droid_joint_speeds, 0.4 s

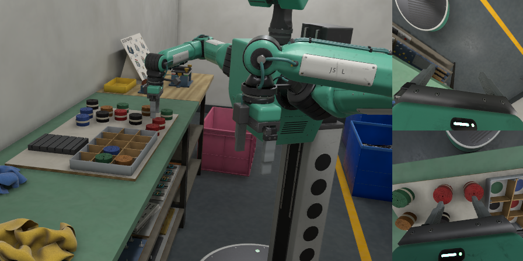R joints 100 93 -105 136 -95 86 -113, 355 -413 92, 1 0 -100, 41 91 0, 70. L joints 31 108 -16 126 112 -94 30, 356 466 268, 0 0 -100, 0 100 0, 110. Torso joints 572. Base. Camera 726 1153 594, -32 -89 -34, -95 32 5

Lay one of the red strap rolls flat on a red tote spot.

[0.14, 0.31, -0.17, 0.01, -0.07, 0.02, -0.21, 0.36, -0.01, -0.01, 0.00, 0.00, -0.01, 0.00, 0.00, 0.00, 0.002, 0.000, 0.000, 0.000]
